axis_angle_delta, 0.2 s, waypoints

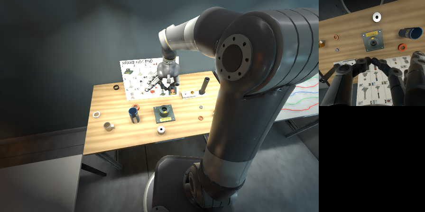R 529 154 1074, 0 0 -100, 1 100 0, 0, tips 0 -13 175, 30 114 166, 0 7 178, -30 110 168. Base. Head 4 55. Camera 15 162 1616, 57 4 -82, 7 -100 0

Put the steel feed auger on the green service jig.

position: -0.2 0.0 0.1; rotation: -0.02 -1.00 0.06 0.1; thumb: 0.0 0.2 -0.1; index: 0.0 0.2 -0.2; middle: 0.0 -0.4 -0.1; ring: 0.0 0.0 0.0
base: -1.9 0.0 0.0
